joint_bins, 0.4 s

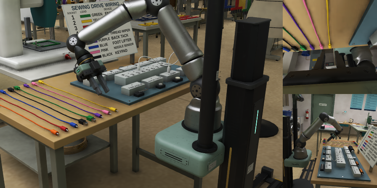R joints 2 34 43 98 5 90 41, 344 258 72, -67 -1 -74, 1 -100 0, 28. Torso joints 342. Base. Camera -643 1134 539, 63 -70 -34, -74 -67 1

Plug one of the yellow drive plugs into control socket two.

128 139 127 139 139 129 128 72 128 128 128 128
